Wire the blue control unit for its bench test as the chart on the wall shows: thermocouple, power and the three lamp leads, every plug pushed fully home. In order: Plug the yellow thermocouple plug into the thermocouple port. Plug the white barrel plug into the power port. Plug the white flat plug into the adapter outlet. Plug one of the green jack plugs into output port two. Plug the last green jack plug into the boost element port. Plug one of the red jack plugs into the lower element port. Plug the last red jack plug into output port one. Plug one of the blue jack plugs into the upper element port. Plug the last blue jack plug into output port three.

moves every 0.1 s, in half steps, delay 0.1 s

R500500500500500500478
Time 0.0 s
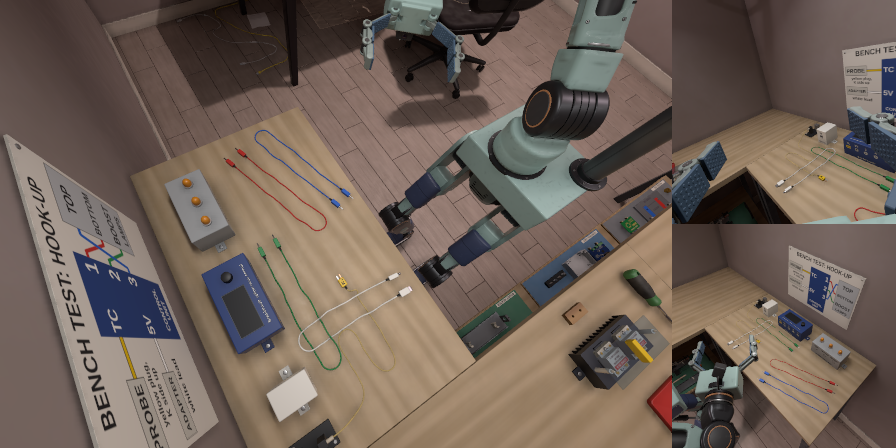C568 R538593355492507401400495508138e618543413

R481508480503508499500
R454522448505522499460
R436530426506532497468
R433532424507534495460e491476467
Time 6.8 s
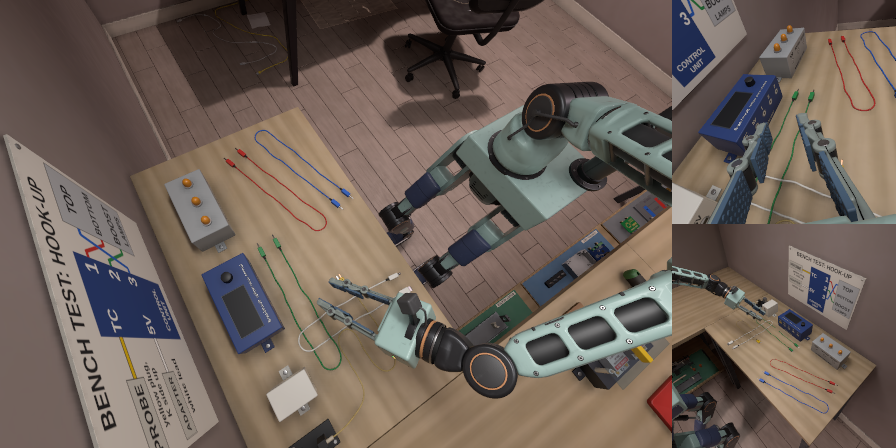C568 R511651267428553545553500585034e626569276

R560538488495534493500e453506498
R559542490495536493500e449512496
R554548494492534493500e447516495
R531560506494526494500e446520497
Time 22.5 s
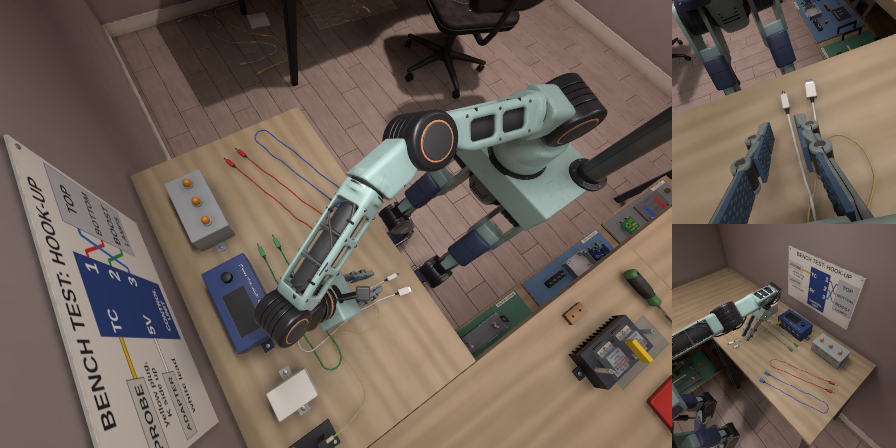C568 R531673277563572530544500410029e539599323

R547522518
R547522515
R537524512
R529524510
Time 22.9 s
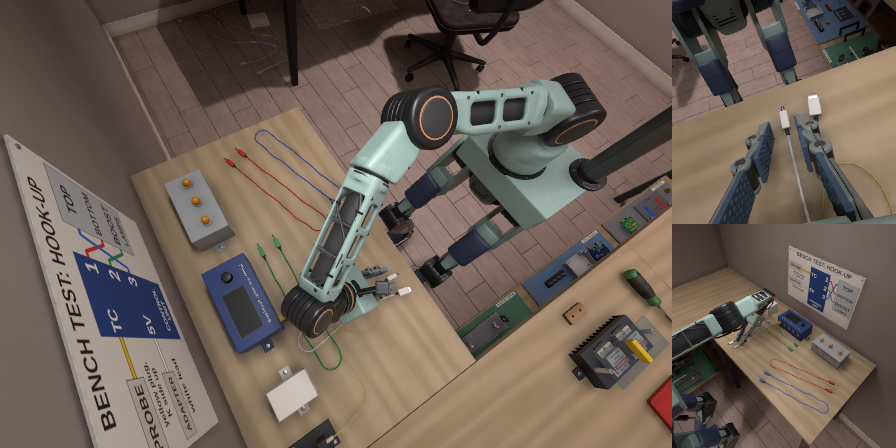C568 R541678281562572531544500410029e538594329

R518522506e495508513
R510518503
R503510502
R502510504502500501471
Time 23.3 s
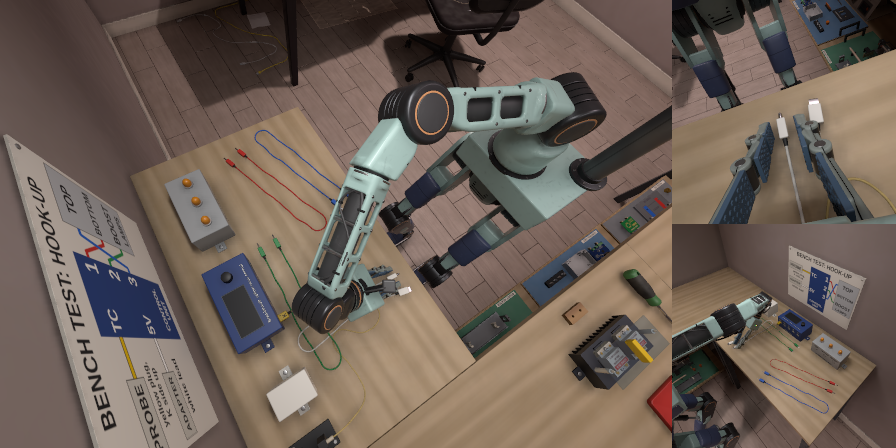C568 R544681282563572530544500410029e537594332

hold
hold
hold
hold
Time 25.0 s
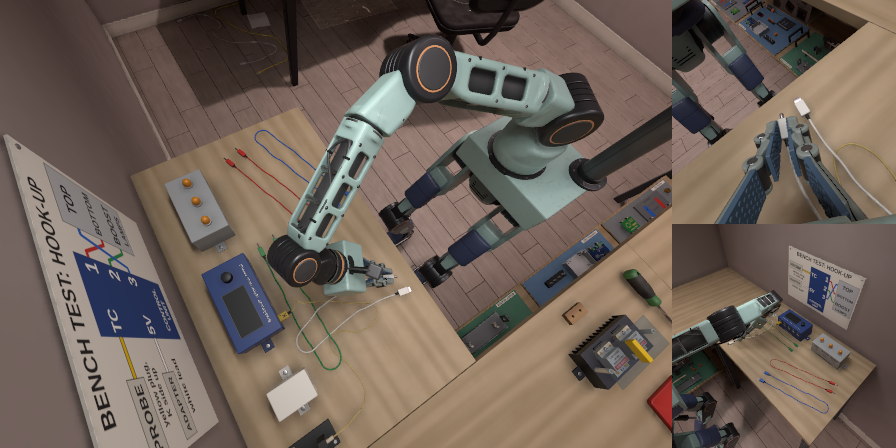C568 R538669281569572503504501400010e536586346

R479500497499538502500
R480498498500538500500
R480498498500536500500
R480500498499536502500
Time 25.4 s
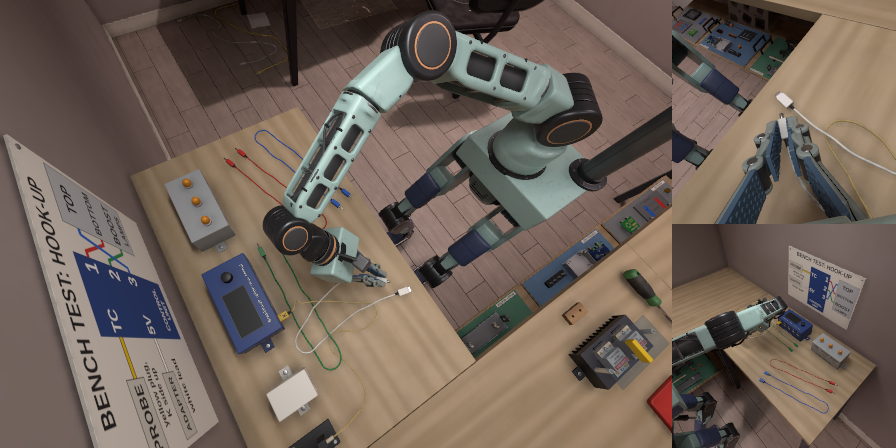C568 R534669280567572483475500403010e537583355

R479500497499536502500
R479500497500536500500e507490543
R479500497500536500500
R480498498500536500500
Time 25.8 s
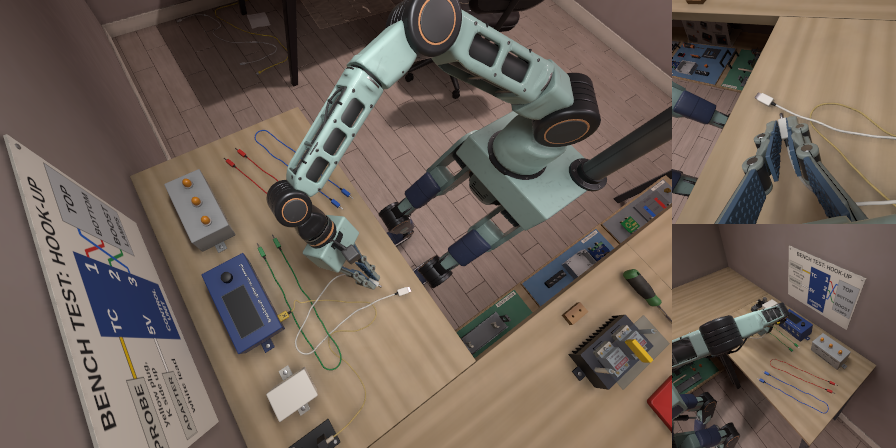C568 R529669280560572465450500414010e538580364

R480498498499538502500
R480500498499536502500
R478500499500536500500
R479498497500536500500
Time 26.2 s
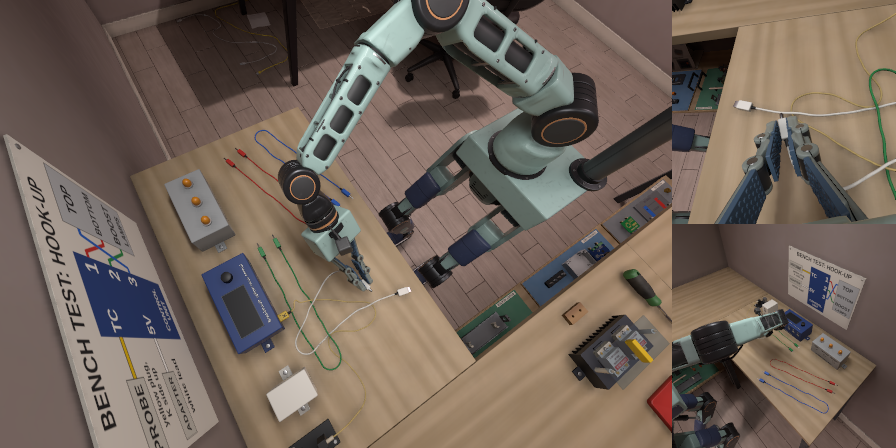C568 R525668279548572450428500431010e542575372

R479498497500538500500
R479498497499538502500
R478500499499536502500e518484529
R479498497500536500500
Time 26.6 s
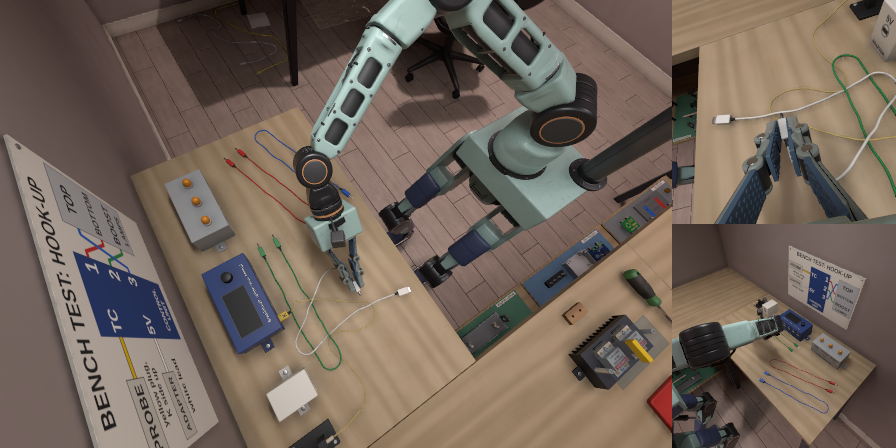C568 R520668279532572439411500454010e546570377

R479498497500536500500
R479498500500536500500
R479500500500536500500
R478498499499536502500
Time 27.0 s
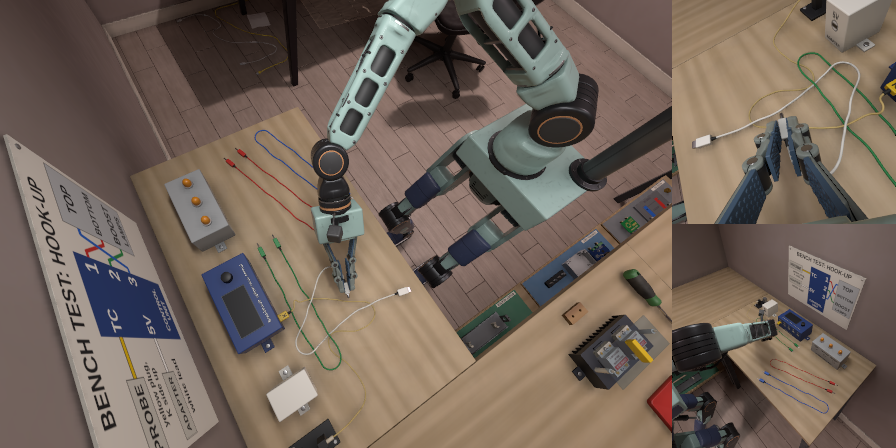C568 R515668278514572432402500480010e549566381

R478498499499538502500
R478498499500538500500
R479500497500536500500
R478500499502536501500
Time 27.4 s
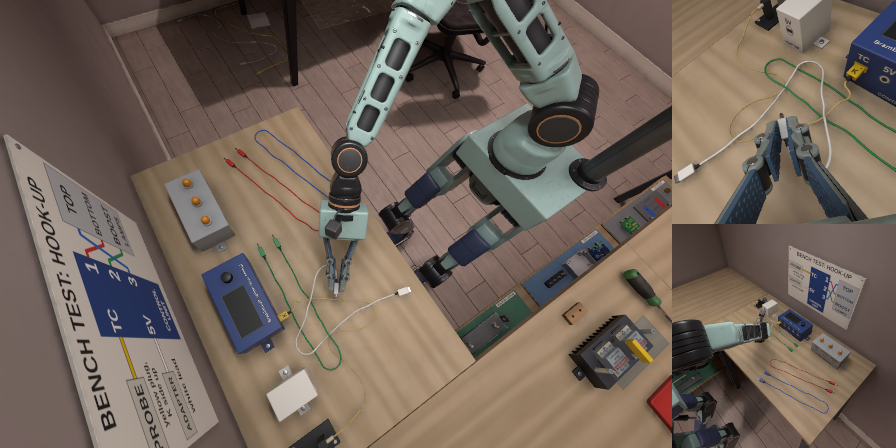C568 R510668278494572431400500508010e553562382

R479498500502536501500
R479498500500536500500
R478498499499536502500
R478498499499536502500
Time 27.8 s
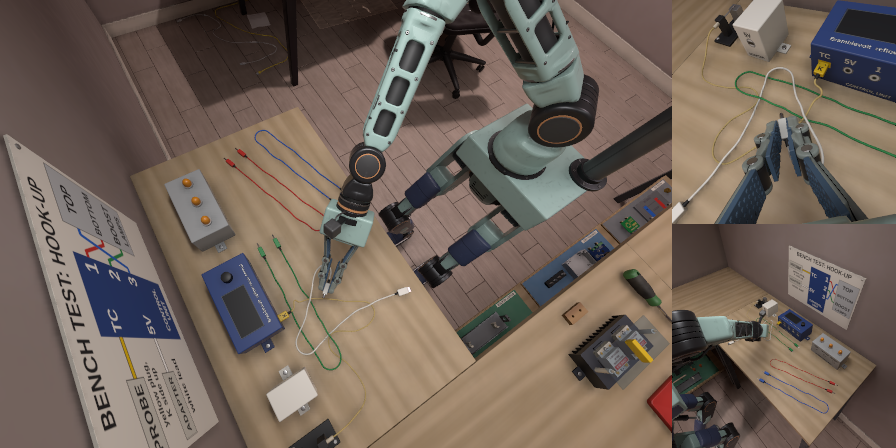C568 R505667278476572435406500535010e555558380

R478498499500538500500
R478498499500536500500
R478498499502536501500e503480451
R478500499502536501500
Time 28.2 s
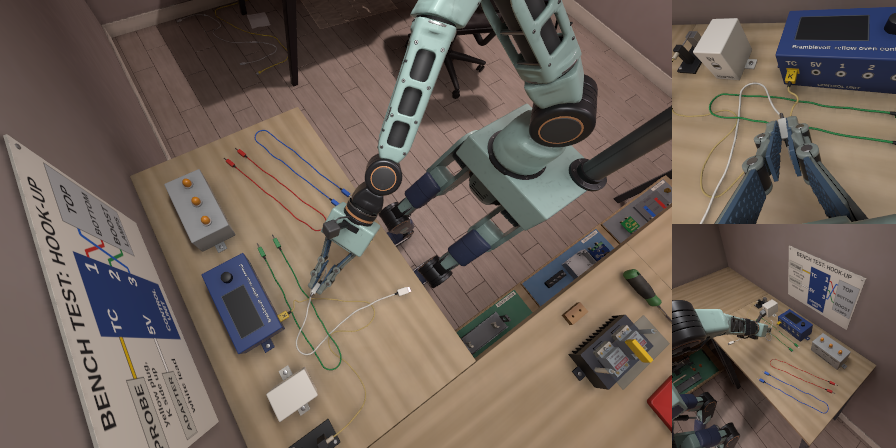C568 R500667278458571444419500559010e555556374

R476502498502538501500
R471504497500536500500
R467512490500530500500
R461520484502524501500
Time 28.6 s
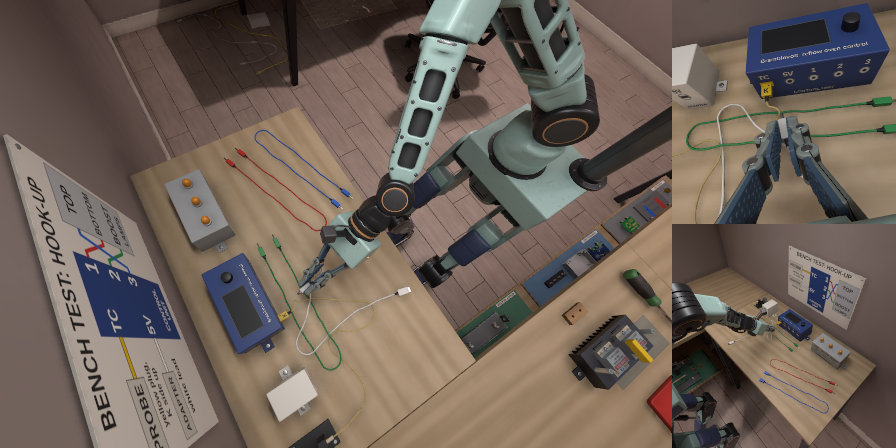C568 R495667277445572457439500579010e554553363

R461518480502514501500
R467512481
R478506490
hold
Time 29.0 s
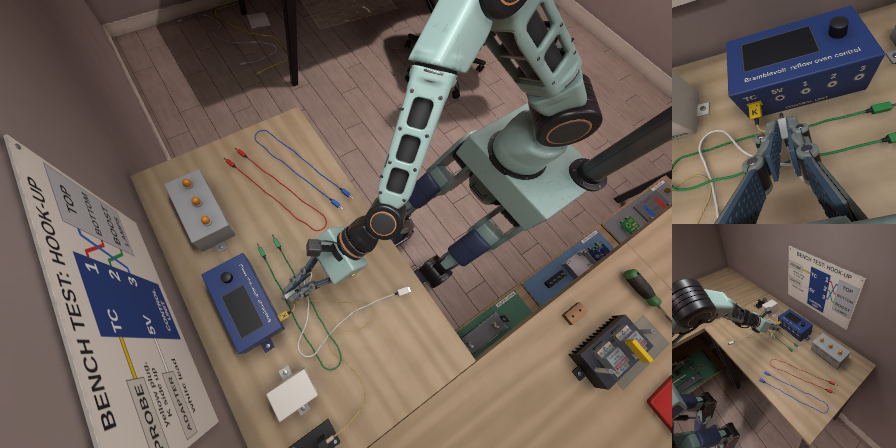C568 R487671273440572465449499586010e551557355

hold
hold
R493498496
R484498491498500499500
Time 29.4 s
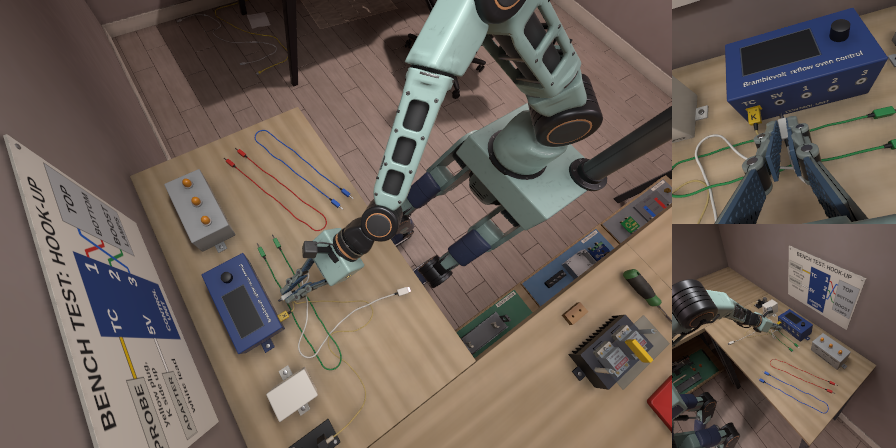C568 R486671273440572465448499586010e550558354

R483500490
R483500493
R486500492
R486500492
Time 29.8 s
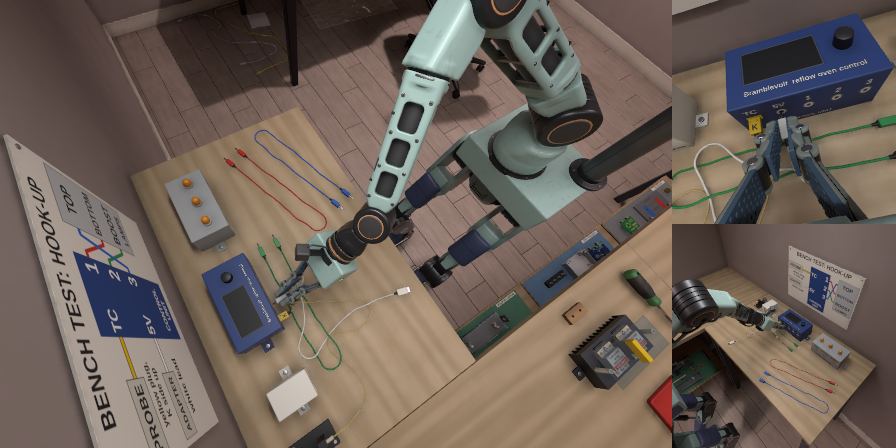C568 R483671271440572464448500586010e550559353

R492498493
hold
hold
R489498491498500503500
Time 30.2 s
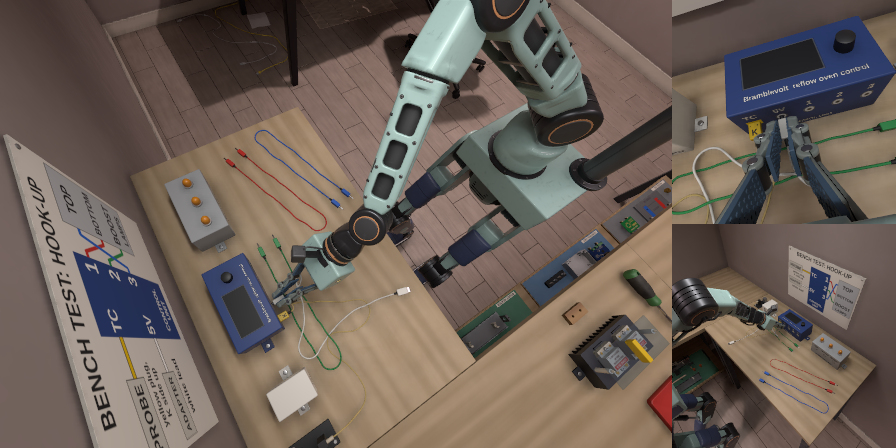C568 R482671271441572465449500586010e550559351

R482496487
R477494484497498505500
R473492482
hold
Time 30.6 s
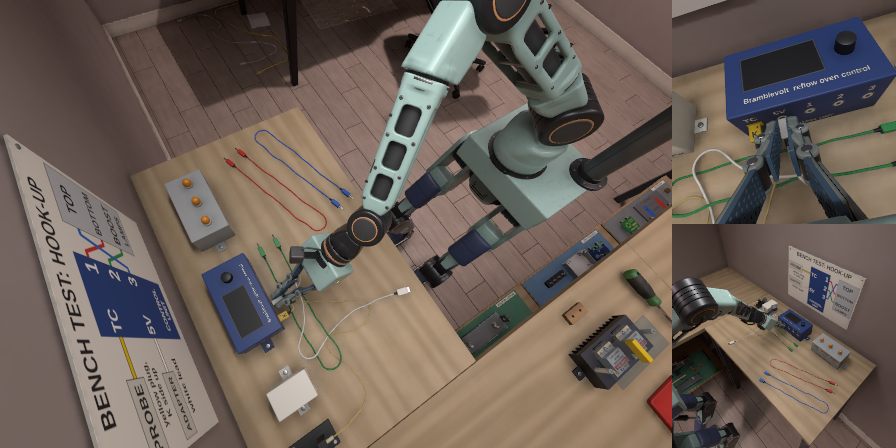C568 R481671270441572465449500586010e550559351

hold
R485492489
R492494493
R498496496498500503500
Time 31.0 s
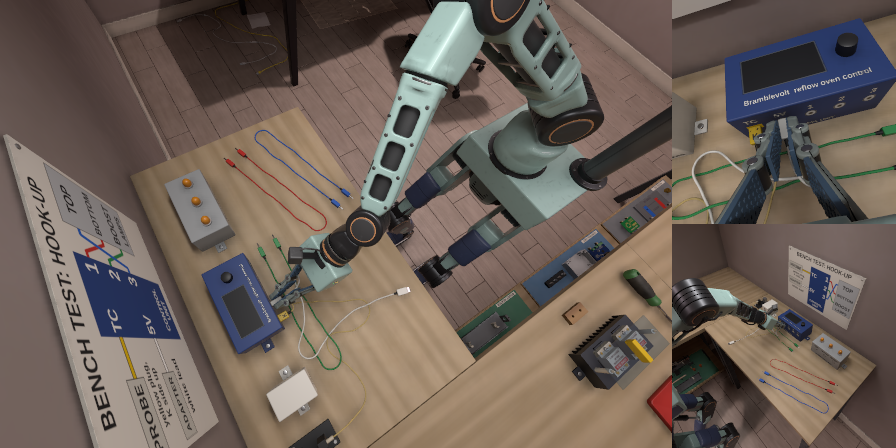C568 R480671270441572464448500586010e549559351

R503498499499500502500
hold
R502498501
hold
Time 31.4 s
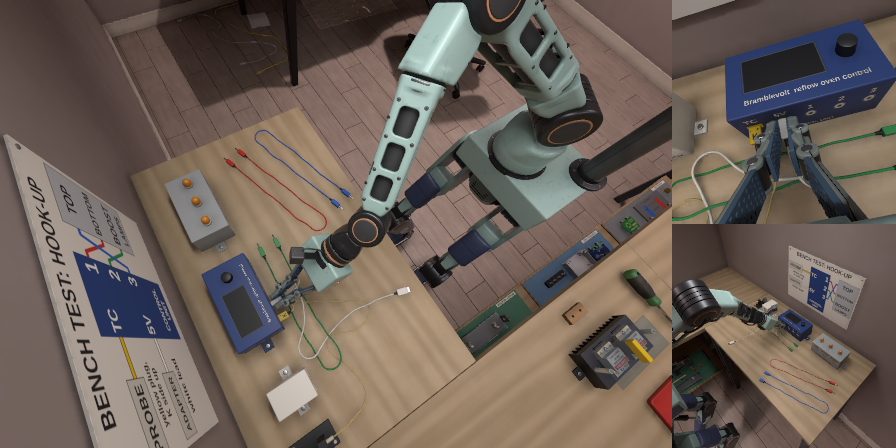C568 R480671270440571464449500586010e549560352

hold
R503498499500500500514
hold
hold
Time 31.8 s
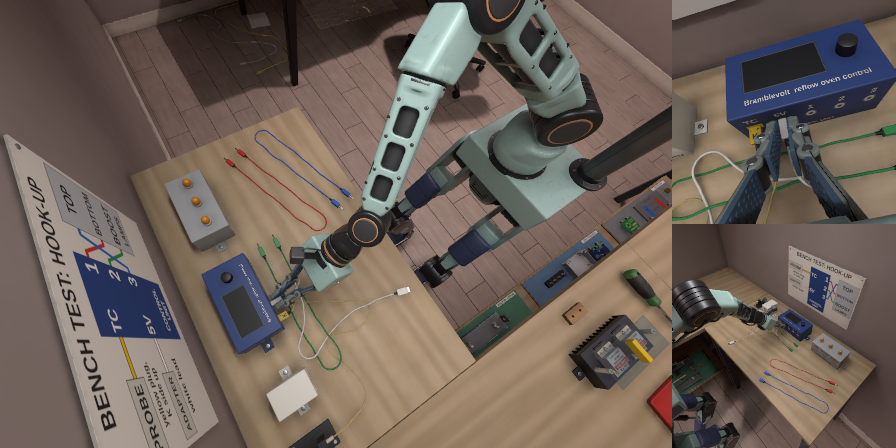C568 R481671270440571464449500586014e549560352

R501500503
R508492507
R522478515
R538462522
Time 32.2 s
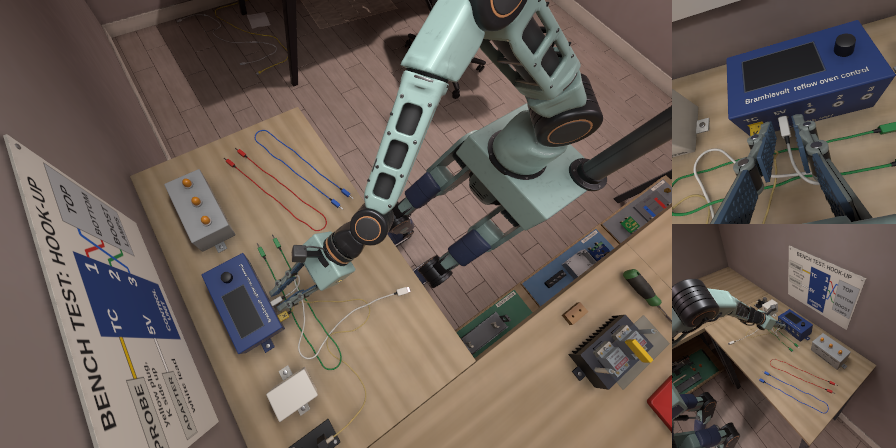C568 R482670271440571464449500586024e550559352

R550448529
R545454526
R522478515
hold
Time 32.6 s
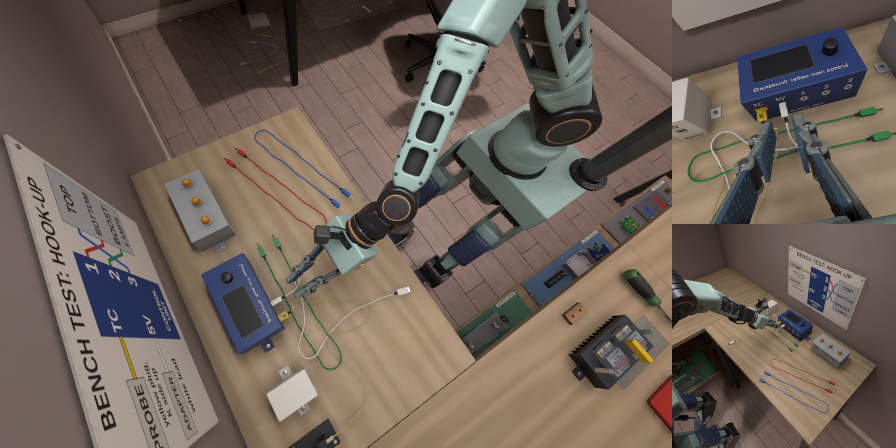C568 R491660276439571464448500586024e559548357

R498504499501500498500
hold
hold
R506500497500484500503
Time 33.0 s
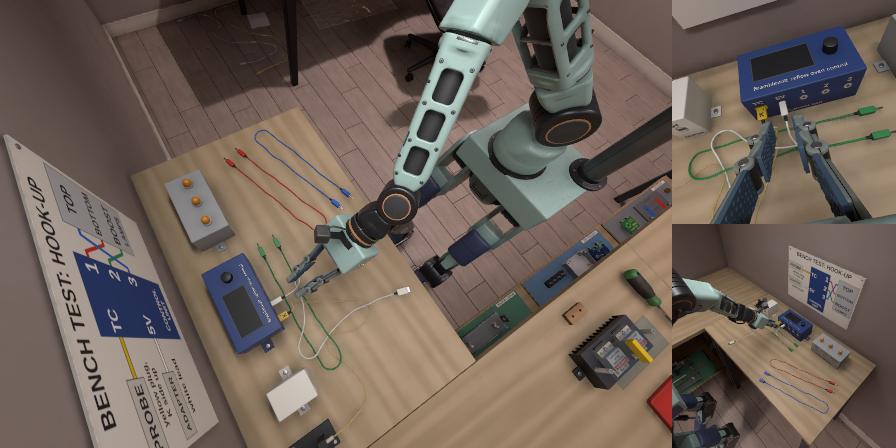C568 R491661276440572464448500586024e559548357

R515500495498468499504
R518500497498462499500
R519502495500462500500
R520502493500462500500
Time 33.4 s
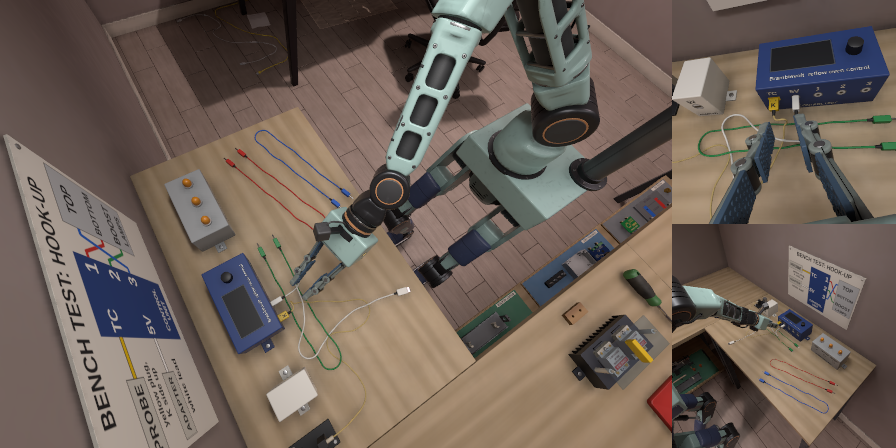C568 R494661275450572452430500572028e559549363

R519502495498462499504
R519502495498462499500
R519502495498462499500
R519500495498462499500
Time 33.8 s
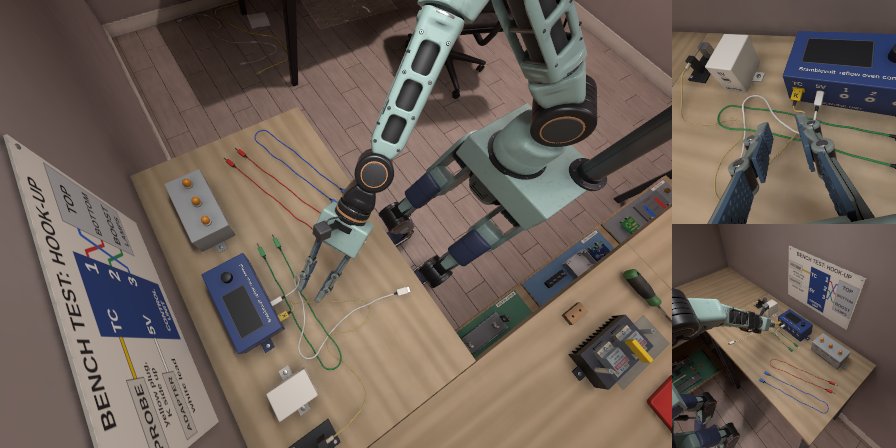C568 R498661274466571439413500549032e557552371

R519500495498464499500
R519502495500464500500
R518502497500462500503
R518502497498462499503
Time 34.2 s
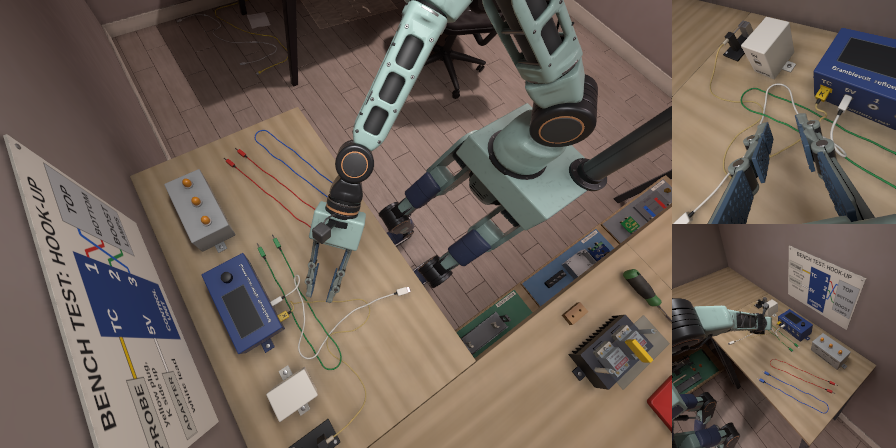C568 R503661273484571432403500523032e555555375

R519502495498462499500
R519502495498462499500
R519502495500464500500
R519502495500464500500
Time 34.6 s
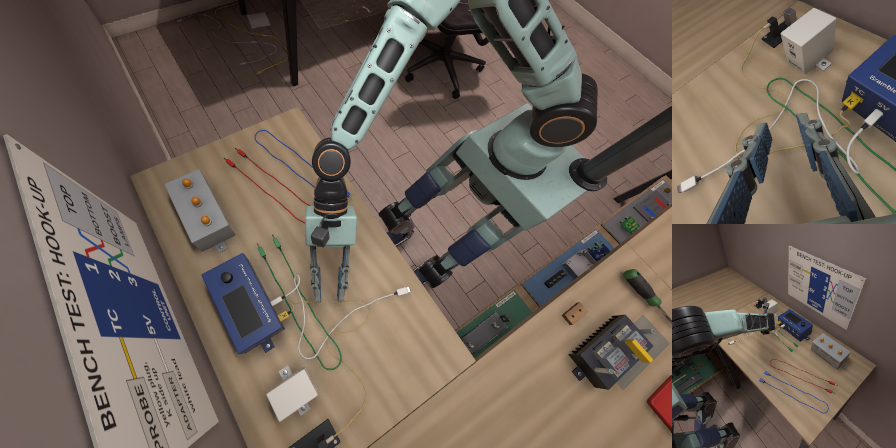C568 R507661272504571429400500494035e551560375

R519500495500462500500e477530491
R518500497498462499500e476534489
R518502497498462499500e477532480
R519502495500464500500e477530475
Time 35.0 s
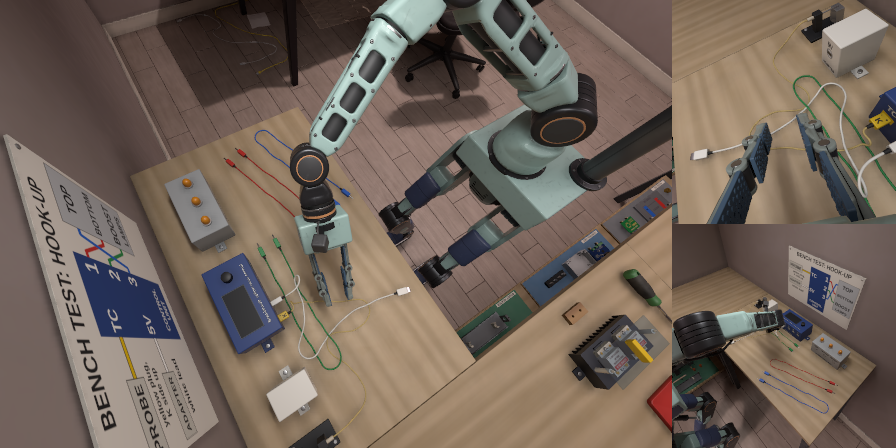C568 R511662271524570433406500466035e547566373

R519500495500464500500
R518500497500462500500
R518502497501462498500
R518502497501462498500
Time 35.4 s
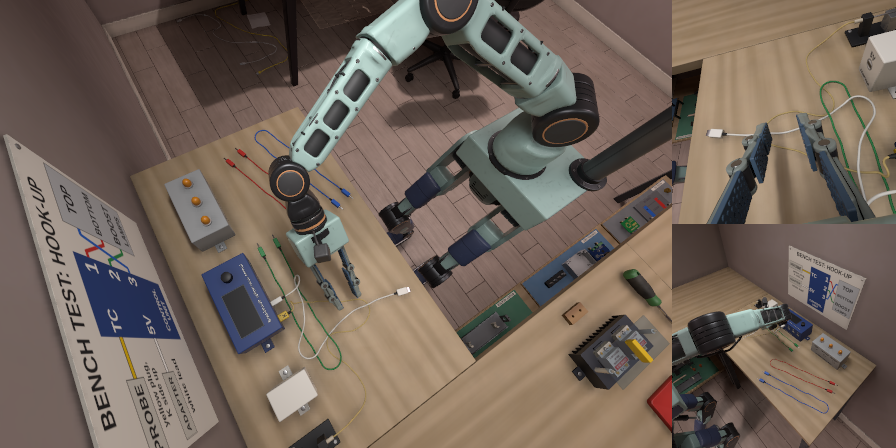C568 R515662270542570443419500441035e542572367

R518502497498462499500
R518502497498464499500
R518500497500464500500
R518500497500462500500
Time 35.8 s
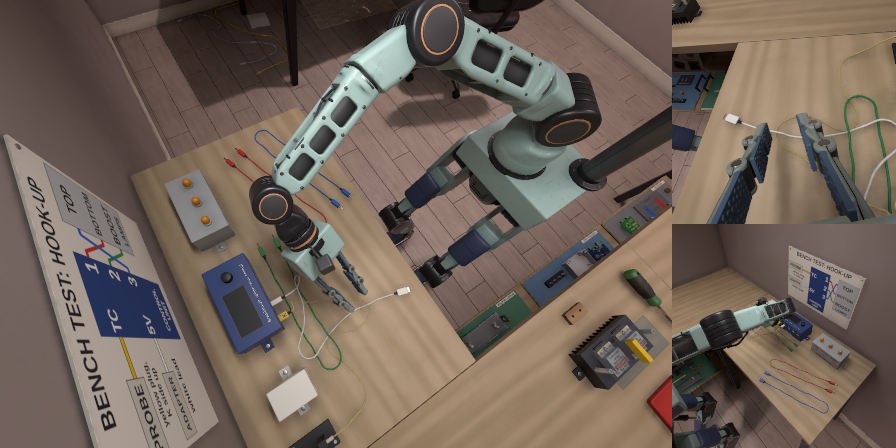C568 R519662270557570456439500421035e538579358

R519500495501462498500
R518502497501462498500
R518502497500462500500
R518502497500462500500
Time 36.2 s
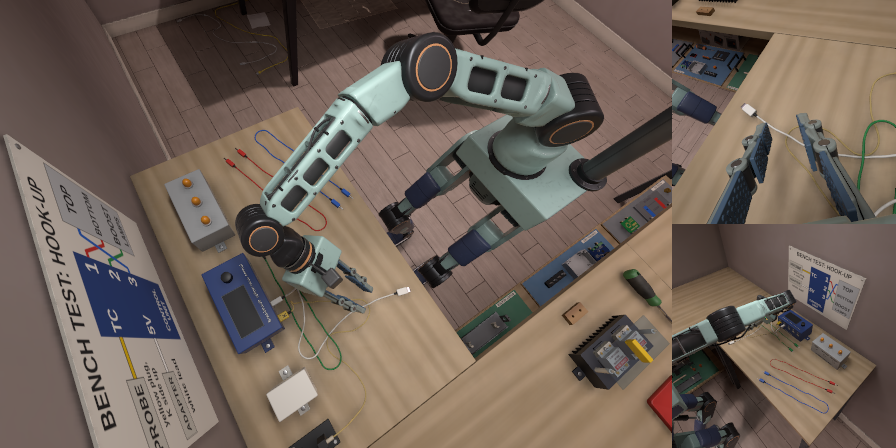C568 R523662269567570475465500406035e537586346

R518500497500462500500
R516500496501464498500
R518500497501464498500
R518502497500462500500
